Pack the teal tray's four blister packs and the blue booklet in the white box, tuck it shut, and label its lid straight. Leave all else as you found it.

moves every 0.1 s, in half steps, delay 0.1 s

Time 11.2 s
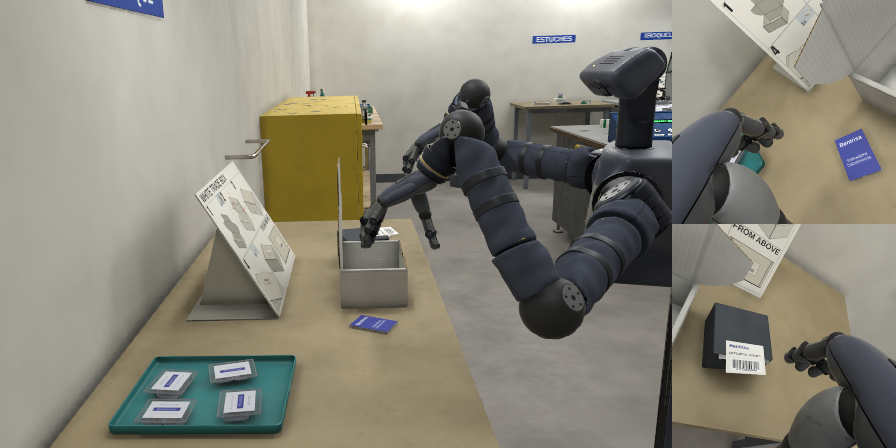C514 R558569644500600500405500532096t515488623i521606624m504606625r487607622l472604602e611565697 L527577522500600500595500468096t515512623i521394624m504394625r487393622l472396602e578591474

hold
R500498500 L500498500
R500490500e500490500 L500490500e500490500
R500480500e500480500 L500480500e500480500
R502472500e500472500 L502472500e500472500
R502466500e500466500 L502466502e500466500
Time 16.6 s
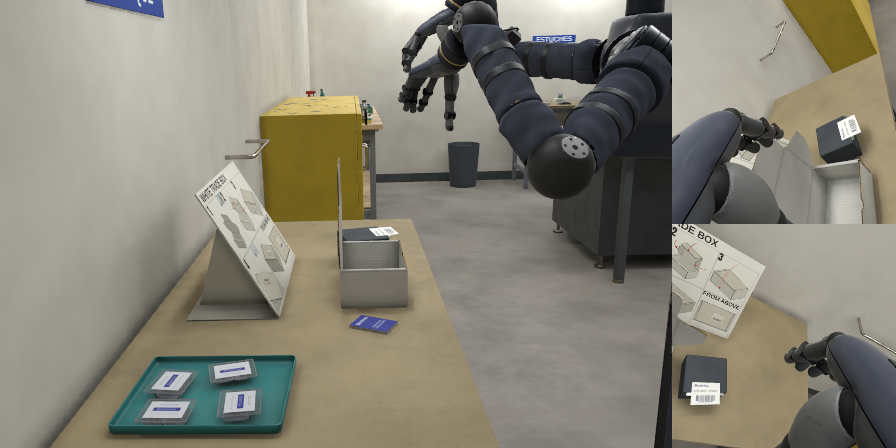C514 R558503644500600500405500532096t515488623i521606624m504606625r487607622l472604602e611499697 L548526566490597523539525411096t515512623i521394624m504394625r487393622l472396602e580538478

hold
hold
R502508504498494498500
R506520508496484494500
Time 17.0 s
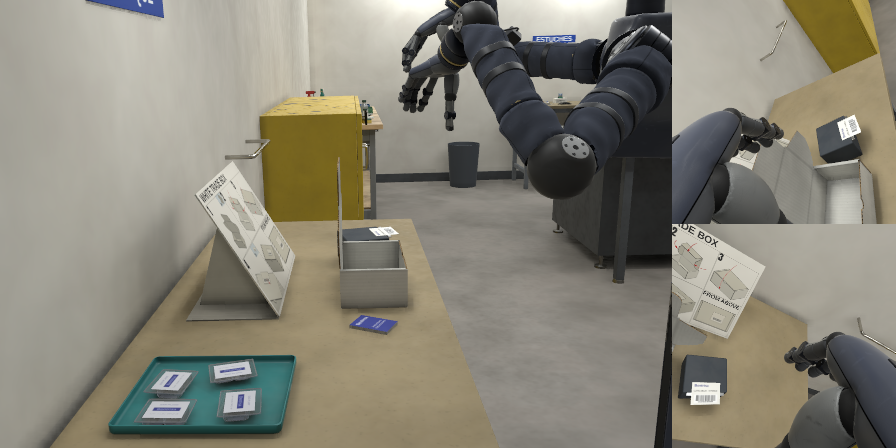C514 R559504644500600499405501530096t515488623i521606624m504606625r487607622l472604602e612500697 L548526566490597523539525411096t515512623i521394624m504394625r487393622l472396602e580538478

R511532516492472492500
R515542521490462492500
R521550525486456495500e558552543
R527554529484452499500e574554549
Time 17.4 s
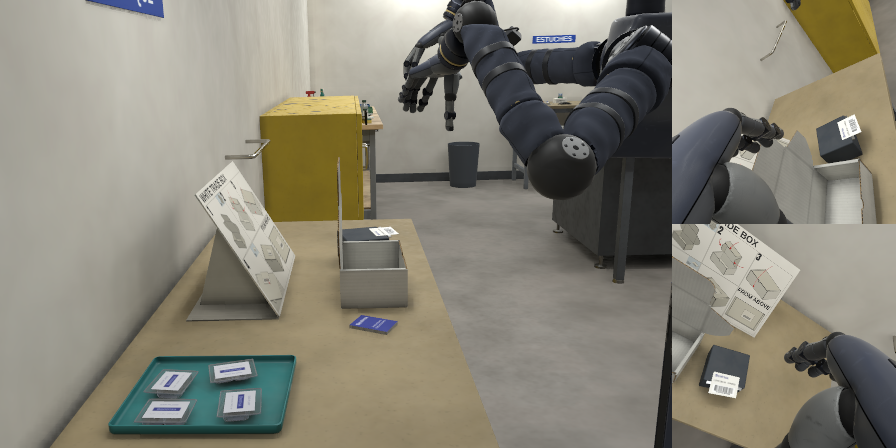C514 R562513648507600493400507503096t515488623i521606624m504606625r487607622l472604602e621510705 L547526566490597523539525411096t515512623i521394624m504394625r487393622l472396602e580538478

R533552530484448505500e588554548
R537546530483448513500e600550543
R541538528483452519500e608540539
R543530528487458525500e608530531 L502500500
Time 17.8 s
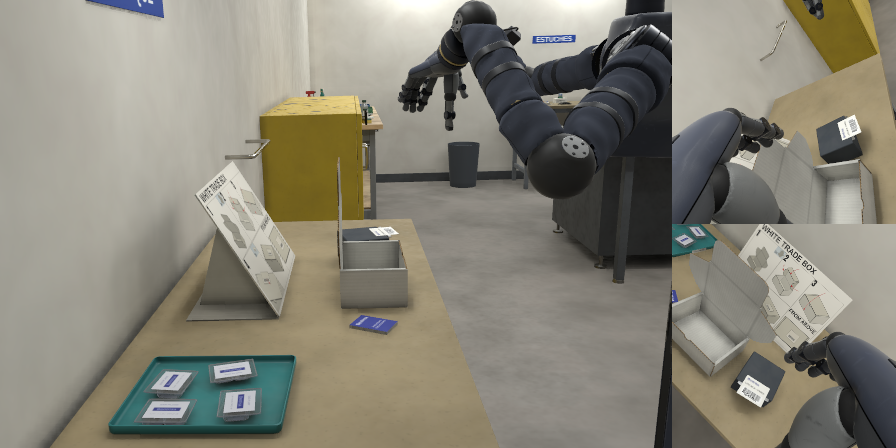C514 R570523654503599483406497465096t515488623i521606624m504606625r487607622l472604602e642520714 L547526567490597523539525411096t515512623i521394624m504394625r487393622l472396602e580538478

R539522526491464528500e603516523
R535514524493468528500e601500519
R529508521497474528500
R523502517499482526500
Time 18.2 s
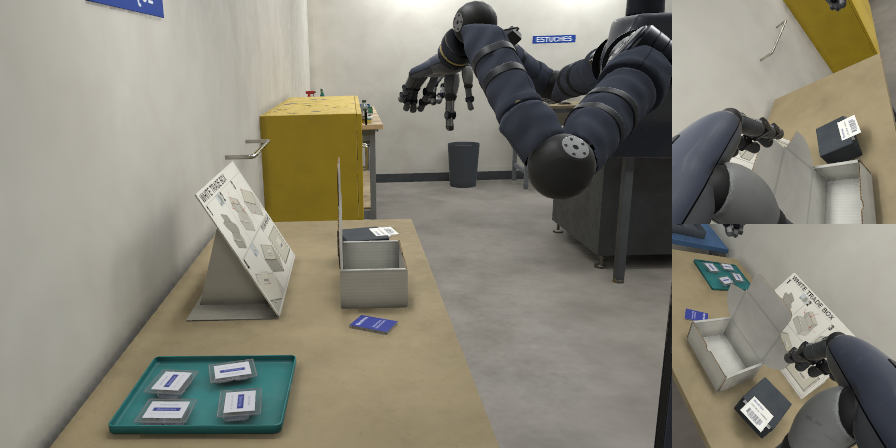C514 R577527659486596478421476444096t515488623i521606624m504606625r487607622l472604602e664522719 L548526567490597523539525411096t515512623i521394624m504394625r487393622l472396602e580538478

R517500513501488522500
R512500509503492518500
R508500506502494510500
R502500504500498504500
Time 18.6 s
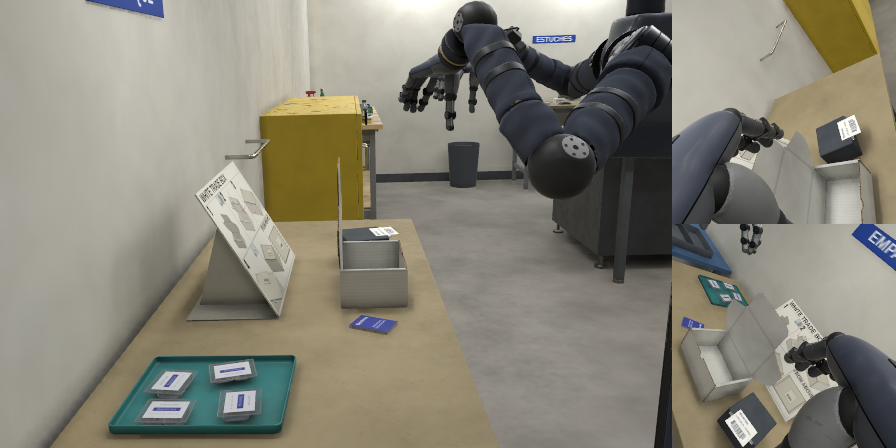C514 R580527661475594478429466438096t515488623i521606624m504606625r487607622l472604602e674519719 L548526567490597523539525411096t515512623i521394624m504394625r487393622l472396602e580538478

hold
R500500500
hold
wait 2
Li501500500r500511501l500502501
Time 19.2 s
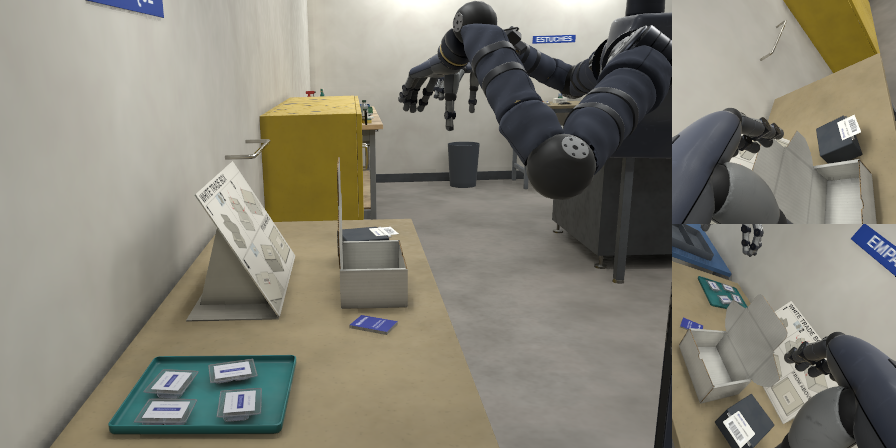C514 R580526662474594477429466438096t515488623i521606624m504606625r487607622l472604602e675519719 L548526567490597523539525411096t515512623i521394624m504394625r487393622l472396602e580538478

Li502500500m501500500r500542494l502524507
Li502500500m502500500r502563467l506554496
Lr503549448l507560468
Lr502521458l505536455
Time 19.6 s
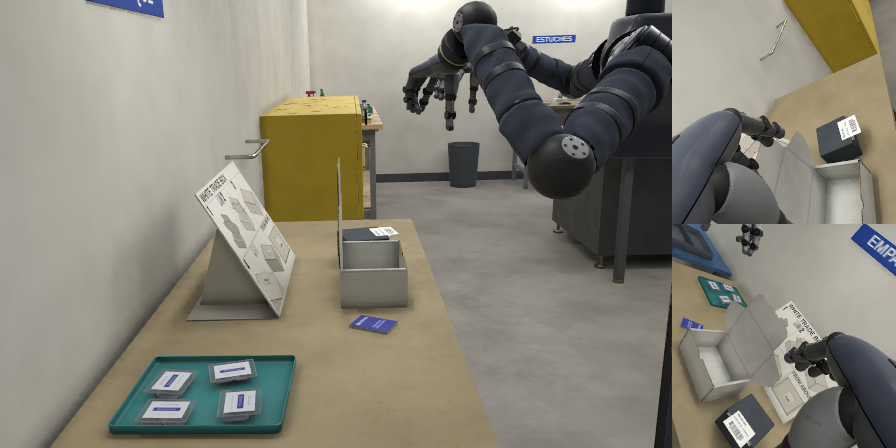C514 R580526662474594477429466438096t515488623i521606624m504606625r487607622l472604602e675519719 L548526567490597523539525411096t515512623i523394624m506394625r489458589l477452596e580538478

Ll501510466
Ll500499485
Lr500500498
Lr500500498l500499497
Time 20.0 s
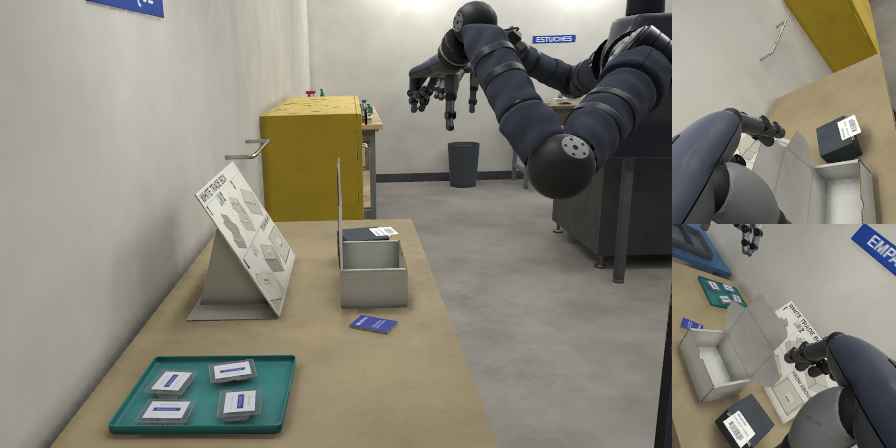C514 R580526662474594477429466438096t515488623i521606624m504606625r487607622l472604602e675519719 L548526567490597523539525411096t515512623i523394624m506394625r490461569l478461561e580538478

Ri501500500r500489501l500498501 Lr500500498
Ri502500500m501500500r500458494l502476507 Lr500500498
Ri502500500m502500500r502437467l506446496
Rm502500500r503451448l507440468 Lr500499499l501500500
Rl505464455 Lr500499499
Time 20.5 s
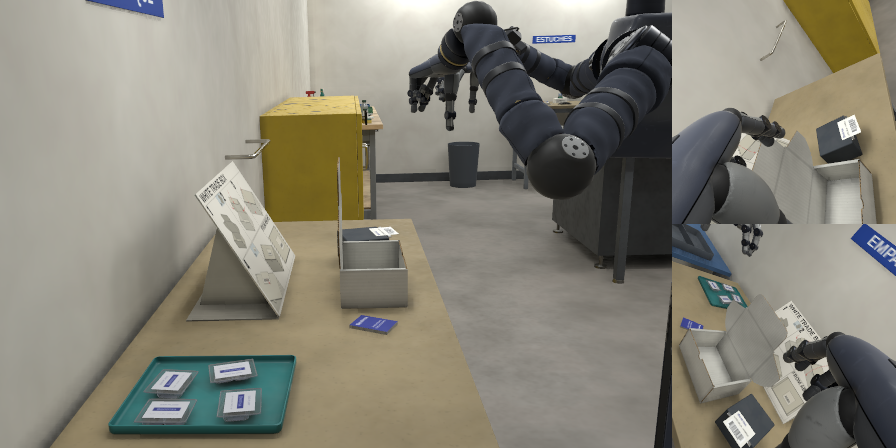C514 R580526661474594477429466438096t515488623i523605624m505606625r489548601l476560605e675519719 L548526567490597523539525411096t515512623i523394624m506394625r490461567l478461559e580538478

Rl501490466
Rl500501485
Rr500501495
Rl500501497 B501500504
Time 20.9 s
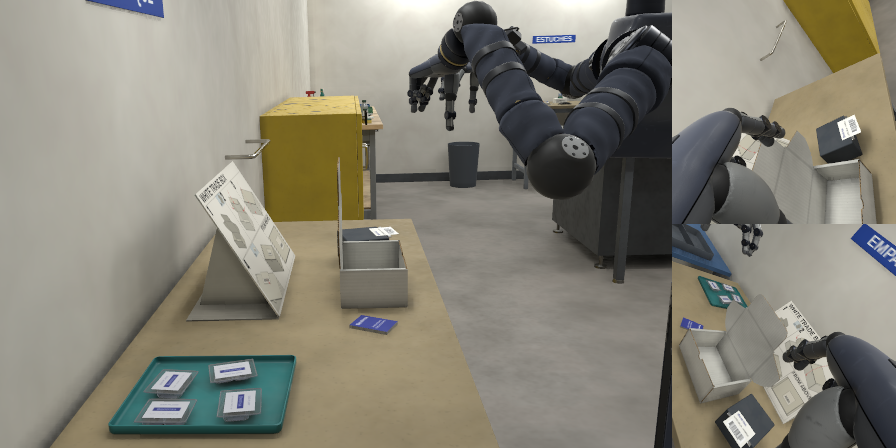C514 R580526662474594477429466438096t515488623i523606624m506606625r490539570l479538562e675519719 L548526567490597523539525411096t515512623i523394624m506394625r490460566l479461559e580538478

B505500515
B510500530
R494502496 L496502496 B514501545
B517501556
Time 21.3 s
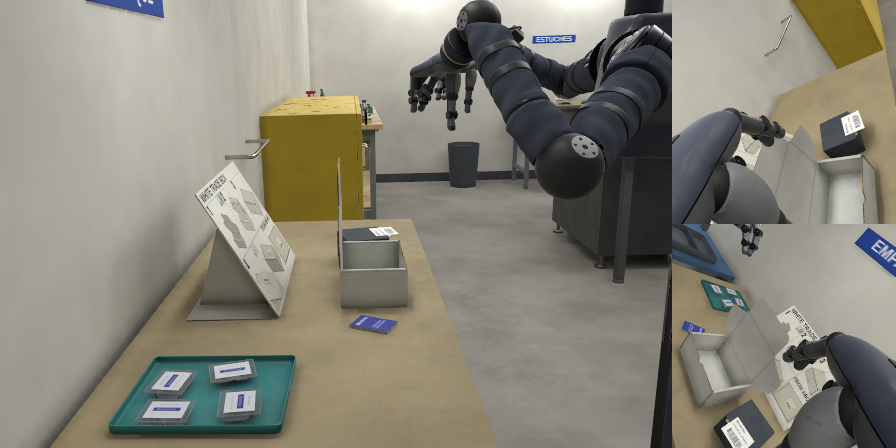C514 R572526657475594476433465434096t515488623i523606624m506606625r490540566l478539559e659519720 L547526560488597522544525414096t515512623i523394624m506394625r490460566l479461559e585538472

R494500494500498500500 B520501563
B522501568
B523502571
B522502570
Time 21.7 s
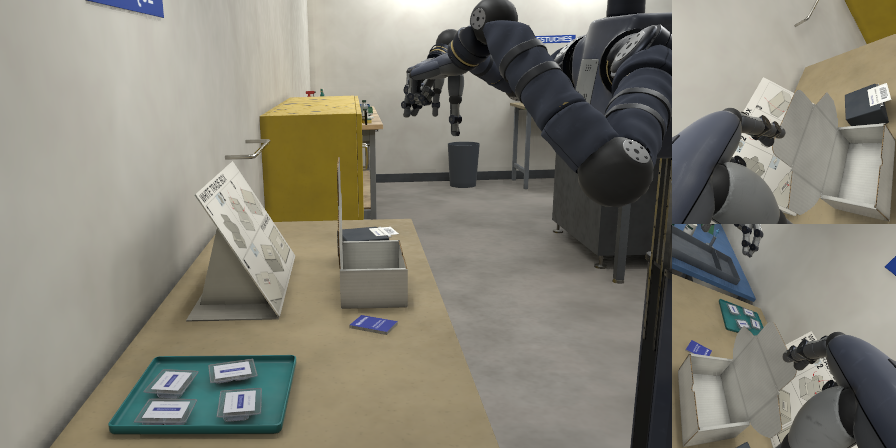C514 R549526638481594471448465422096t515488623i523606624m506606625r490540566l478539559e620519717 L543526538485597519561525424096t515512623i523394624m506394625r490460566l479461559e600538459

L500500498 B520501564
B518501555
B515501546
R504498504 B511501533
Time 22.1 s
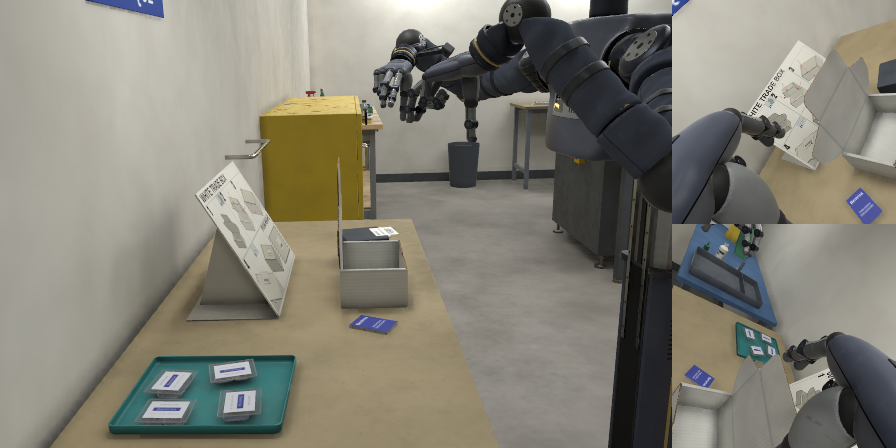C514 R531527616487594468464466413096t515488623i523606624m506606625r490540566l478539559e589519709 L545526517481597516574525437096t515512623i523394624m506394625r490460566l479461559e614538451

L502498504 B506500518
B504500505
R504500506 L502498506 B511500498
B525500495
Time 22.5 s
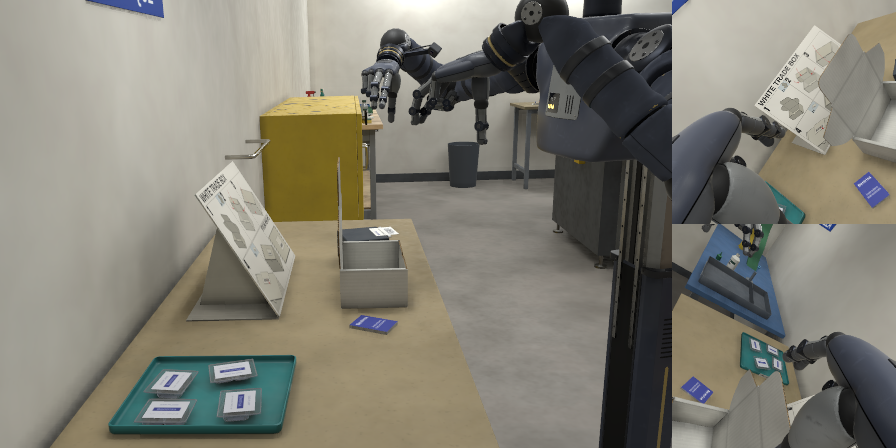C514 R528526610488594468468466412096t515488623i523606624m506606625r490540566l478539559e582519706 L545526512480597515577525441096t515512623i523394624m506394625r490460566l479461559e614538450

B538500492
B549500490
B556500489
B560499489
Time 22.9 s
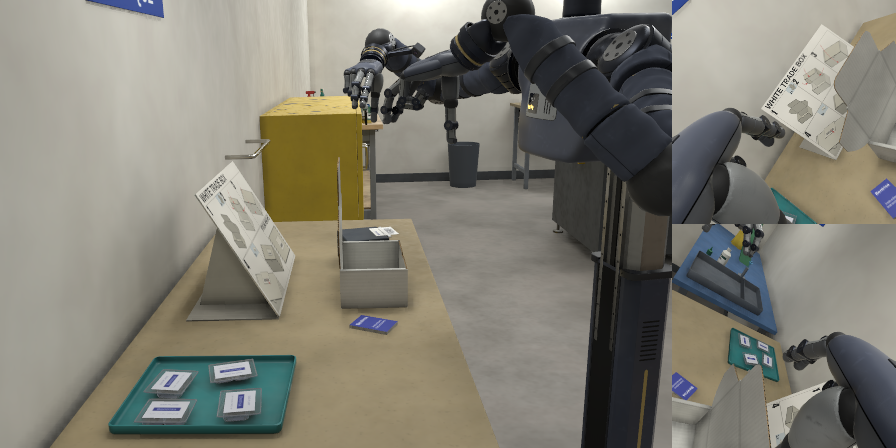C514 R510526610487594468466465412096t515488623i523606624m506606625r490540566l478539559e565519705 L526526511481597515575525439096t515512623i523394624m506394625r490460566l479461559e591538447

B560499488
B556500491
B549500493
B539500492
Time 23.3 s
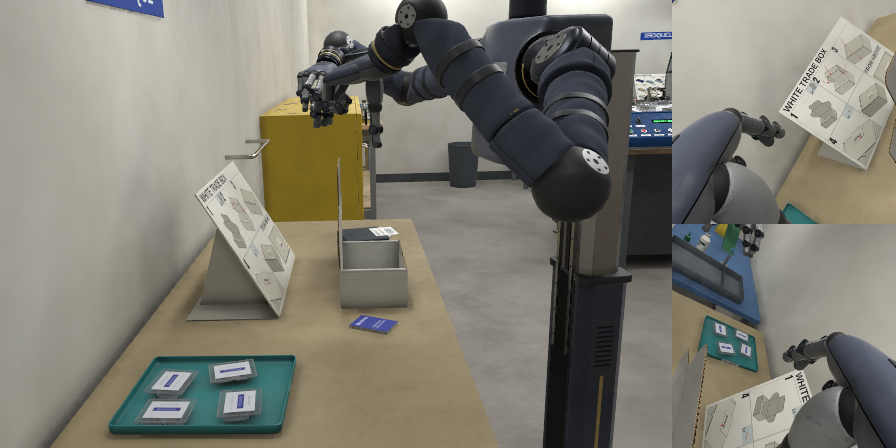C514 R485527610487594468464465413096t515488623i523606624m506606625r490540566l478539559e544519703 L498526511482597516574524437096t515512623i523394624m506394625r490460566l479461559e563538445

B527500494
B513500498
hold
hold
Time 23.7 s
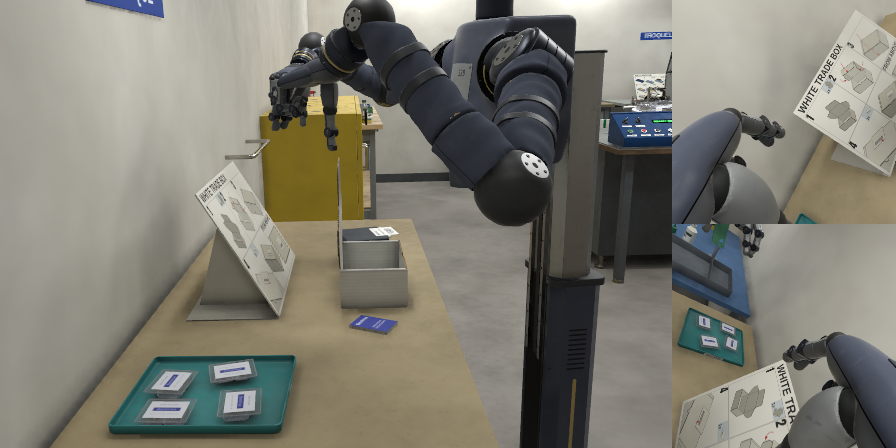C514 R475527611487594468462466414096t515488623i523606624m506606625r490540566l478539559e539519703 L486527511482597516573524436096t515512623i523394624m506394625r490460566l479461559e553538444

hold
hold
hold
hold
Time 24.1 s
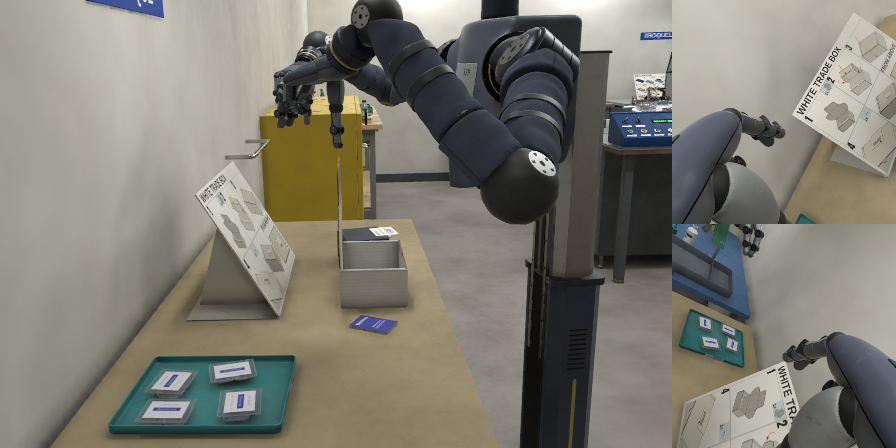C514 R477526611486594468463465414096t515488623i523606624m506606625r490540566l478539559e539519703 L488526511482597516573525436096t515512623i523394624m506394625r490460566l479461559e554538444

hold
hold
hold
L481540489498508498500t500498501i500503501m500502500
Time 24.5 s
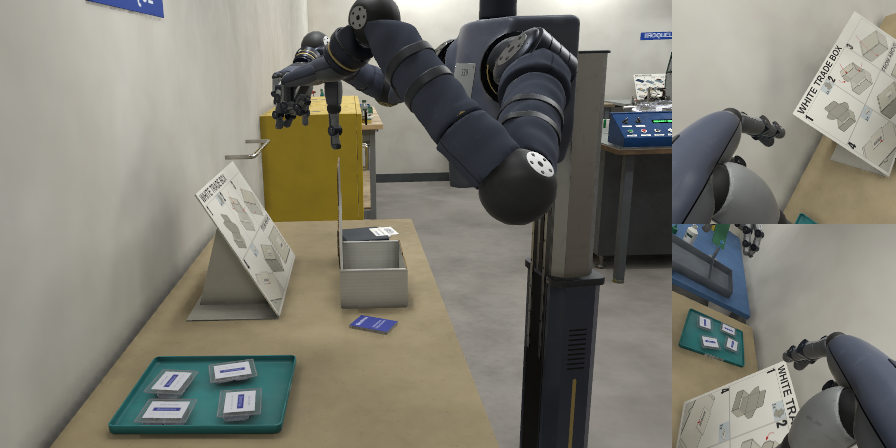C514 R477526611486594468463465414096t515488623i523606624m506606625r490540566l478539559e539519703 L488526511481597516573525436096t515512623i523394624m506394625r490460566l479461559e554538444

L463580480494518496500t500490501i500513501m500510500
L459596476494520494500t500489501m500512500
L461592476494520496500t500494501i501504500m500510500
L463592476492520496500t500495500i501501500
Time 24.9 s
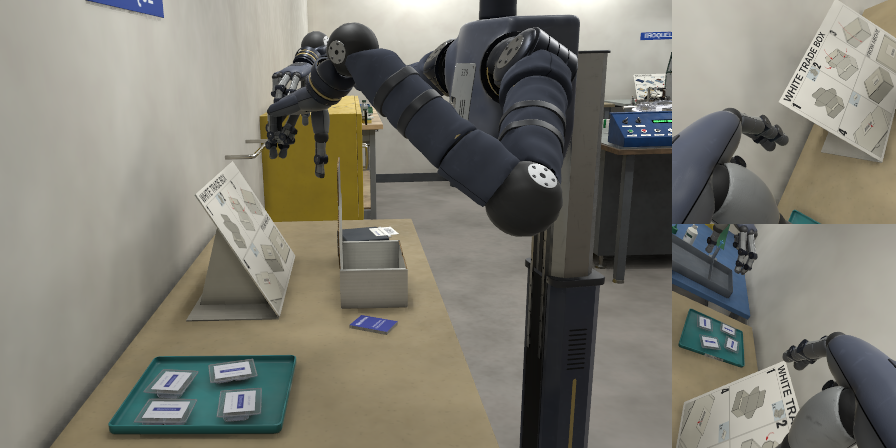C514 R477527610486594468463466414096t515488623i523606624m506606625r490540566l478539559e539519703 L481543507487598515565520426082t515502624i523407626m506404625r490460566l479461559e557545447

L463592478492520496500t500496500i500502500m500501500r500500499
L461592478492518496500t500499500i500502500m500501500
L461592476492518498500t500498500m500502500
L461590476492520498500t499500500m500501500
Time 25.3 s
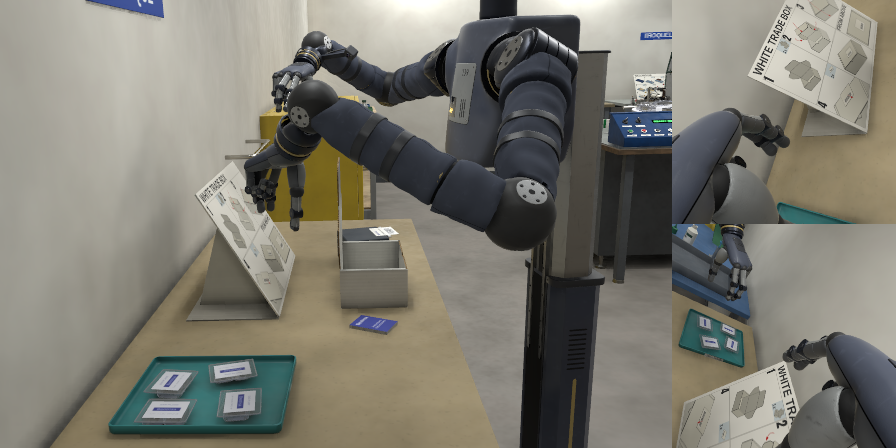C514 R477526611486594468463465414096t515488623i523606624m506606625r490540566l478539559e539519703 L473563502492599511553513417077t515499625i524408626m506407625r490460566l479461559e555550451

L461590478494520496500
L463590478492520496500
L463590478492520496500
L461592476492520496500
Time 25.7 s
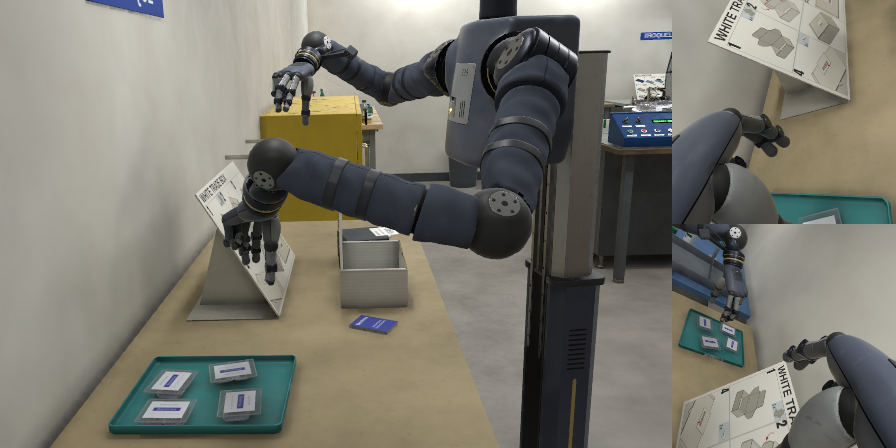C514 R477526611486594468463466414096t515488623i523606624m506606625r490540566l478539559e539519703 L464584496496600506540507409076t515499625i524407626m506408625r490460566l479461559e547554457

L461592476492518496500
L461590478492518496500
L465584480492518498500t501500500
L479552487496512500500
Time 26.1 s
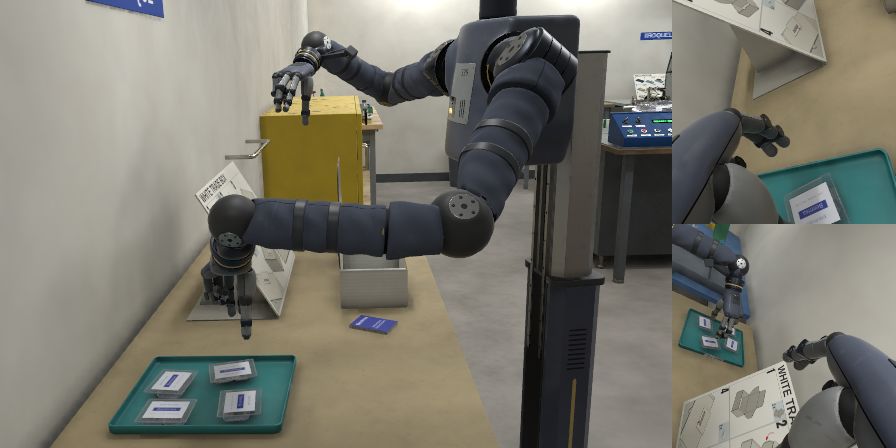C514 R477526611486594468463466414096t515488623i523606624m506606625r490540566l478539559e539519703 L456604491500600502526502403076t515499625i524407626m506408625r490460566l479461559e535554467

L494516494498504500500
hold
hold
hold
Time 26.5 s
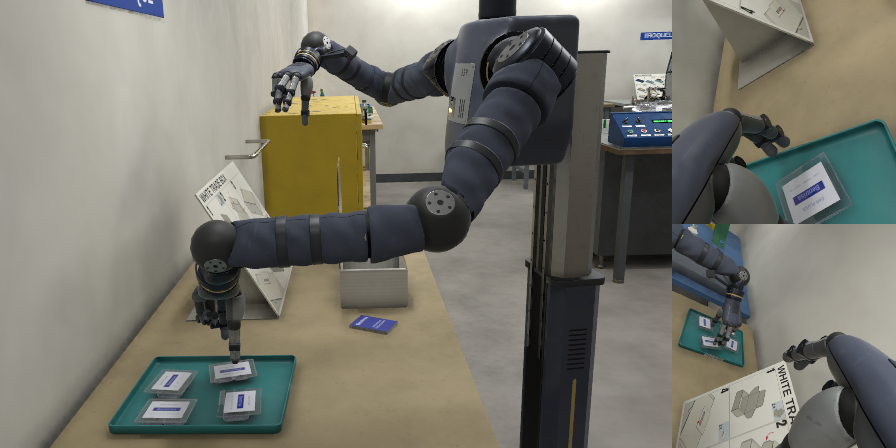C514 R477526611486594468463465414096t515488623i523606624m506606625r490540566l478539559e539519703 L454608490500600500522500403076t515499625i524407626m506408625r490460566l479461559e533554468

hold
L494520496
L492540494
L494540496
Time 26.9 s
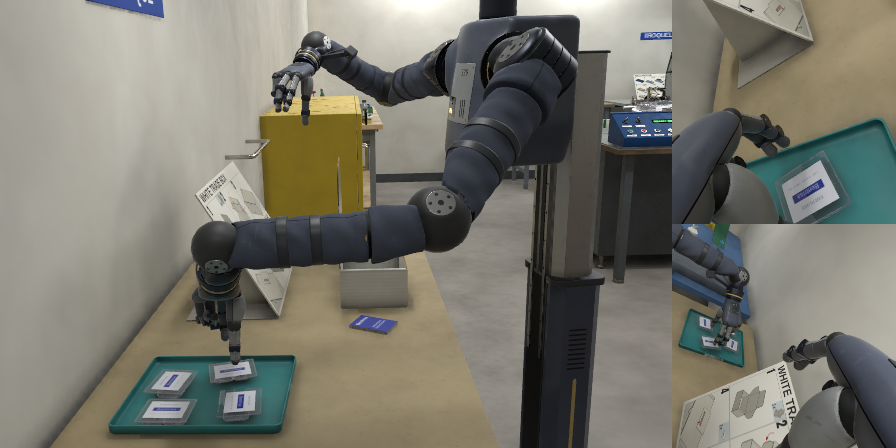C514 R477527611486594468463465414096t515488623i523606624m506606625r490540566l478539559e539519703 L453611489500600500523500403076t515499625i524407626m506408625r490460566l479461559e532554470

L496532498
L498526498
L500522500
L502512500
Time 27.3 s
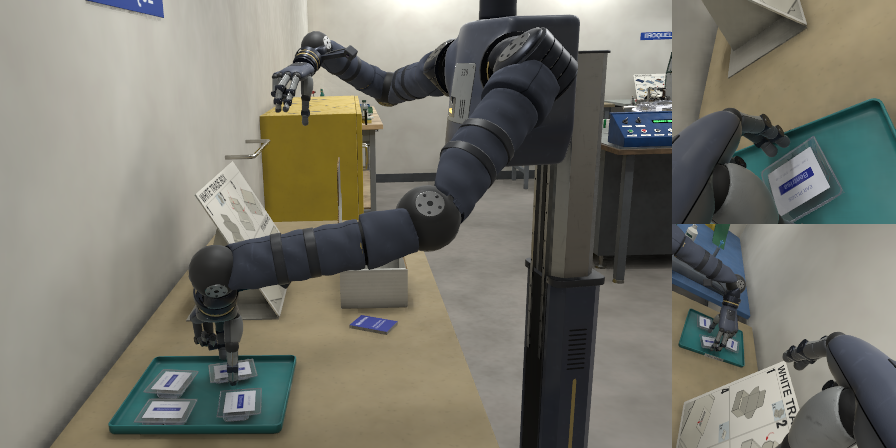C514 R477527611486594468463465414096t515488623i523606624m506606625r490540566l478539559e539519703 L452618489500600500523500403076t515499625i524407626m506408625r490460566l479461559e530555473

L502504500
hold
hold
Lt500496500i500504500m500505500
hold
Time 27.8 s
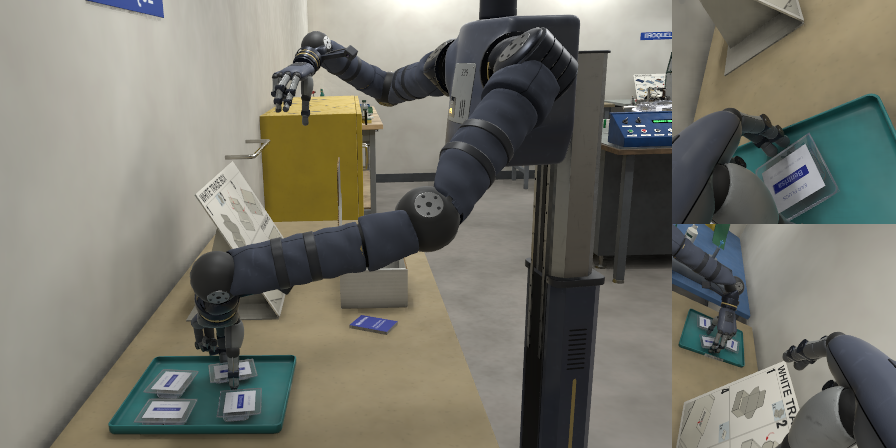C514 R477527611486594468463465414096t515488623i523606624m506606625r490540566l478539559e539519703 L453620489500600500523500403074t515498625i524408626m506409625r490460566l479461559e530555473

Lt500496500i500504500m500505500
Lt500496500i500504500m501504500
Lt500496500i500504500
Lt499500500i500499500m500501500
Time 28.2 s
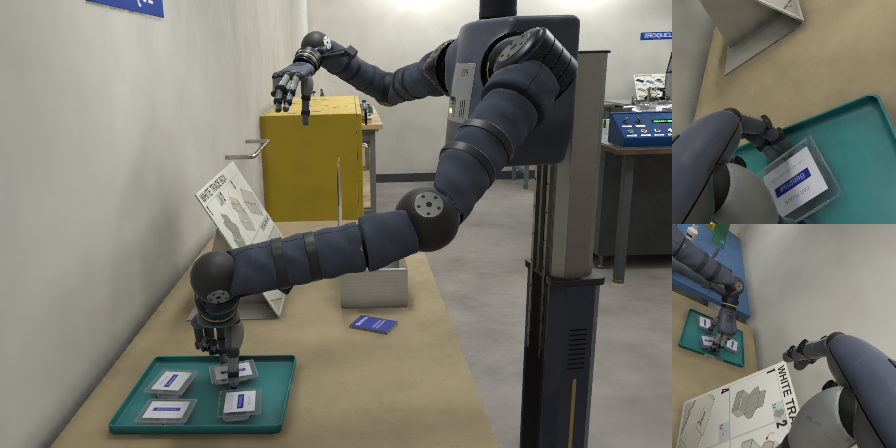C514 R477527611486594468463465414096t515488623i523606624m506606625r490540566l478539559e539519703 L453620489500600500523500403063t515493625i524414626m507415625r490460566l479461559e530555473

Lt500496500i500501500m500503500l500500499
Lt500493500i500503500m500504500r500500497l500500497
L500490500
L500472500t500493500i500503500m500505499r500500497l501500497
L506446504r500500497
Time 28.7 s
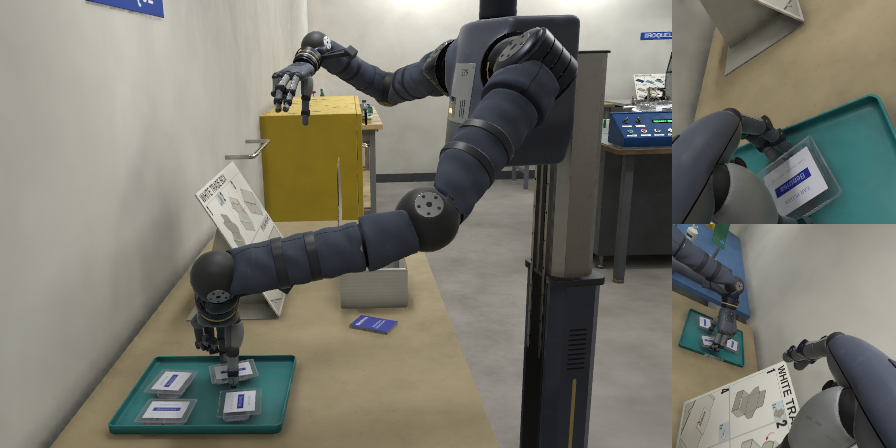C514 R477527611486594468463465414096t515488623i523606624m506606625r490540566l478539559e539519703 L453618489500600500523500403061t515491625i524415626m507416626r490460563l479461557e531555472

L514422509l500499498
L535424522r500500497l500500498
L564448543500502500500r500499498l500499498
L585470556500504500500
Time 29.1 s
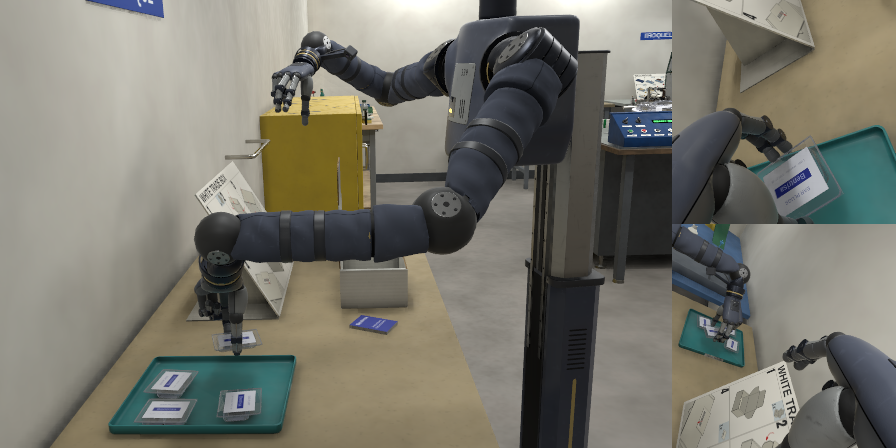C514 R477527611486594468463465414096t515488623i523606624m506606625r490540566l478539559e539519703 L458603493500600500523500403061t515492625i524415626m507416625r490460560l479460554e540556464

L591480560502506500500
L591482560r500499499l500499499
L589484560502504498500
L589484560502506498500
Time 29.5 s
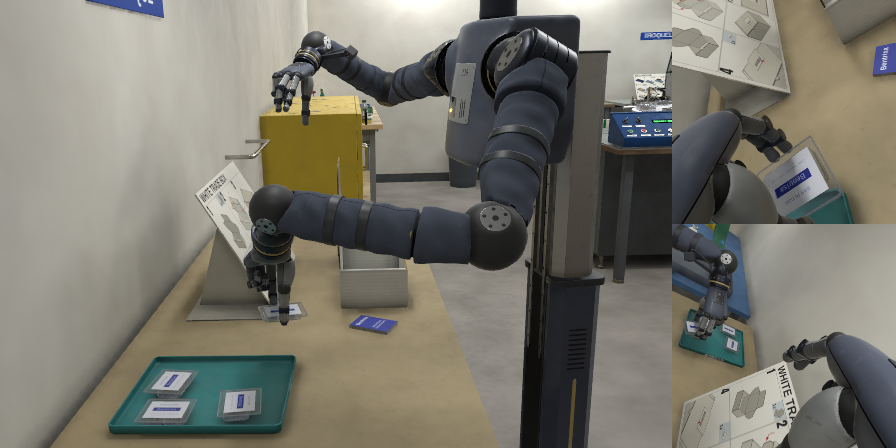C514 R477526611486594468463465414096t515488623i523606624m506606625r490540566l478539559e539519703 L478598506499600500519500402061t515492625i524415626m507416625r490459559l478459553e555559458

L589486562500506498500r499499499
L587486562500506498500
L587488562502508498500
L587490566502508500500
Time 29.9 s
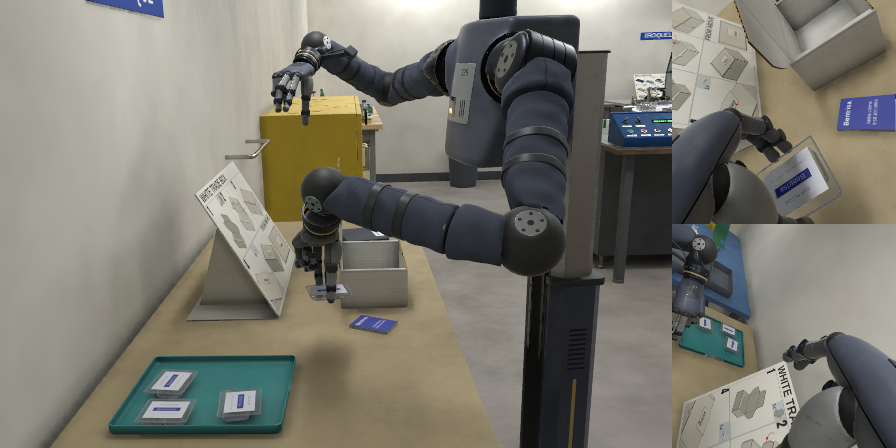C514 R477527611486594468463465414096t515488623i523606624m506606625r490540566l478539559e539519703 L498595519500600499515499401061t515492625i524415626m507416625r490458558l478458552e565560455

L583492568500510500500
L574492577500510498500
L560494587502510498500
L547496596502510500500
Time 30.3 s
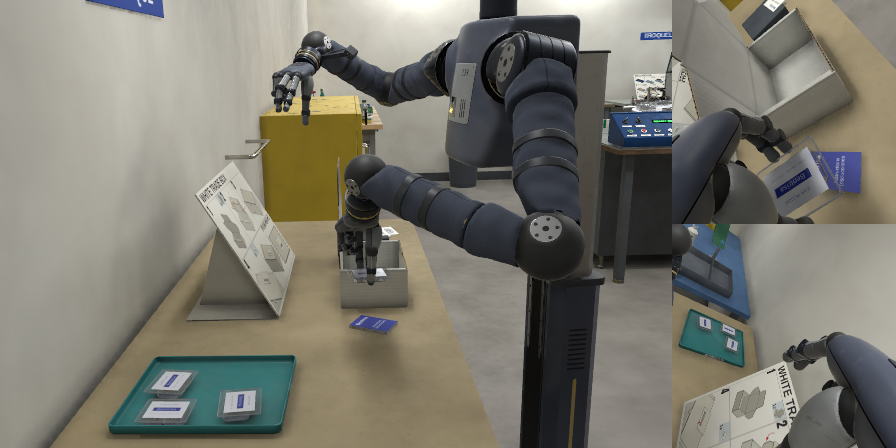C514 R477526610486594468463466414096t515488623i523606624m506606625r490540566l478539559e539519703 L515593535500600499508499400061t515492625i524415626m507417625r489458558l478458552e568564459

L535498600500508500500
L527498605500508500500
L521498605502508500500
L517498605502508500500
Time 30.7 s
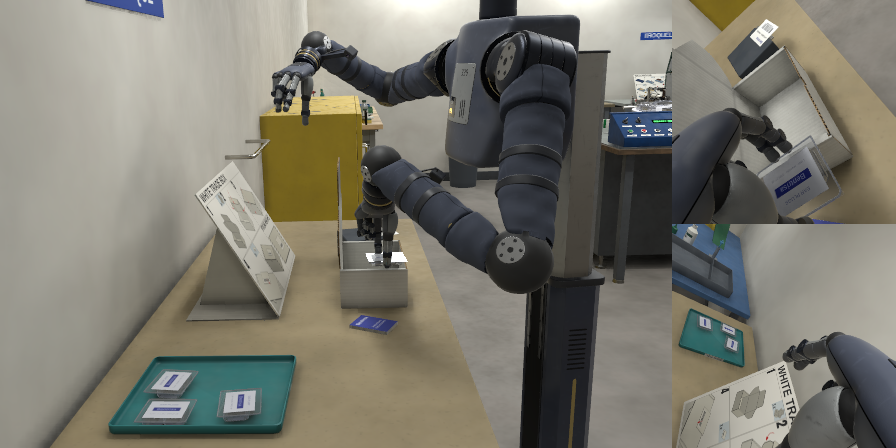C514 R477527611486594468463466414096t515488623i523606624m506606625r490540566l478539559e539519703 L523593558500600500501500400061t515492625i524415626m507417625r489458558l478458552e559574475

L517498607500508500500
L514498581e476524577
L508498538
hold
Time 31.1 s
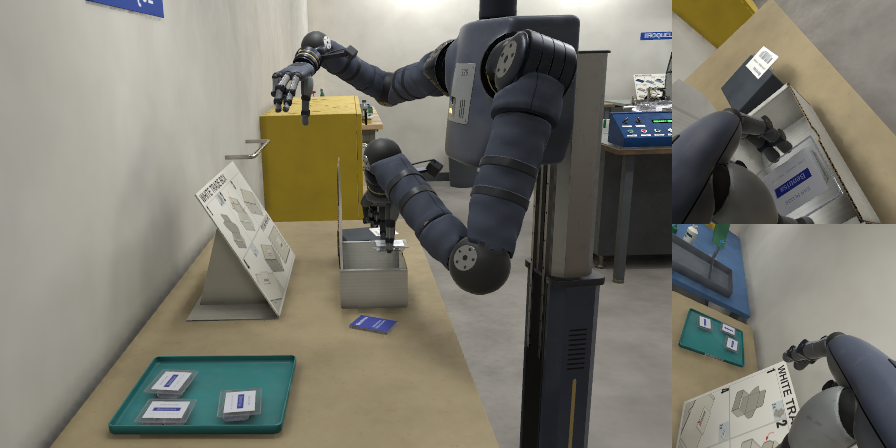C514 R477527611486594468463466414096t515488623i523606624m506606625r490540566l478539559e539519703 L526592578500600499497499400061t515492625i524415626m507416625r489458558l478458552e553579491

hold
hold
hold
L478512539
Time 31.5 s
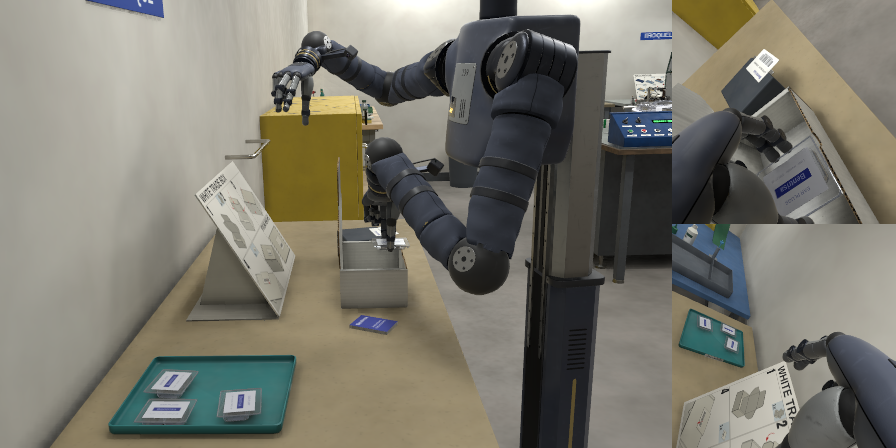C514 R477526610486594468463466414096t515488623i523606624m506606625r490540566l478539559e539519703 L526592577500600500497500400061t515492625i524415626m507417625r489458558l478458552e554579490

L459530574500498500500
L465558564
L482582533
L494596510
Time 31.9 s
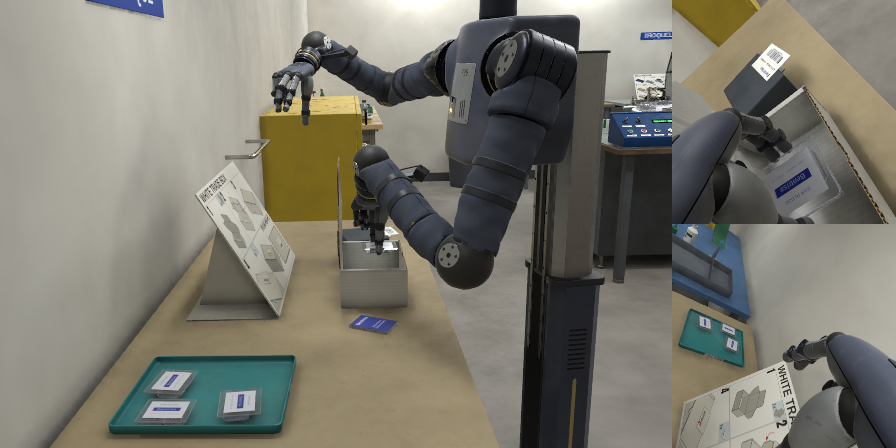C514 R477527611486594468463465414096t515488623i523606624m506606625r490540566l478539559e539519703 L520602589500600499497499400061t515492625i524415626m507417625r489458558l478458552e551580500

L500594500
L502570496
L500542498
L500520500
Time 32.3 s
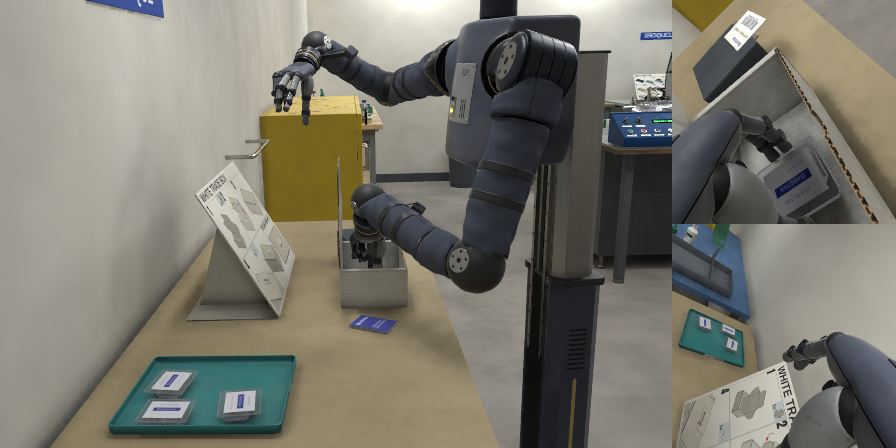C514 R477526610486594468463466414096t515488623i523606624m506606625r490540566l478539559e539519703 L519619590500600500497500400061t515492625i524415626m507417625r489458558l478458552e555582499

hold
hold
hold
L500502500t500496500i500501500m500502500
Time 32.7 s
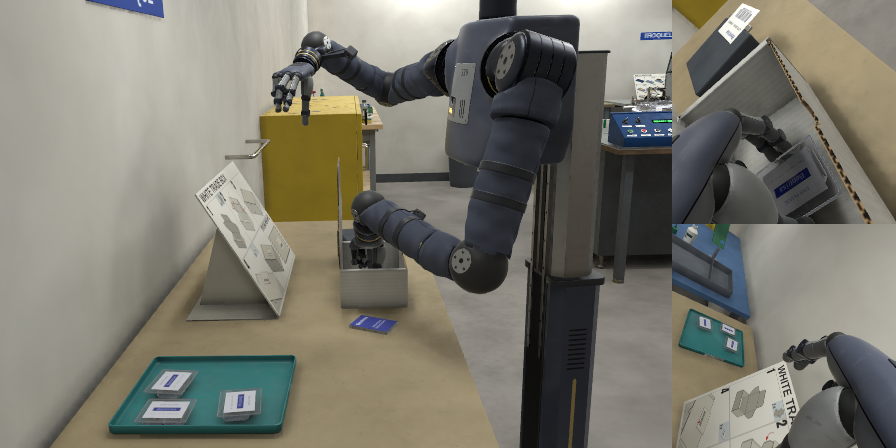C514 R477526611486594468463465414096t515488623i523606624m506606625r490540566l478539559e539519703 L519620590500600500498500400061t515492625i524416626m507417625r489458558l478458552e556582499

Lt501500500i500501500m500501500
Lt500502500i500498500m500499500
Lt500503500i500497500m500497500
Lt500504500i500495500m500496500
Lt500504500i500495500m500494500r500500502l500500502
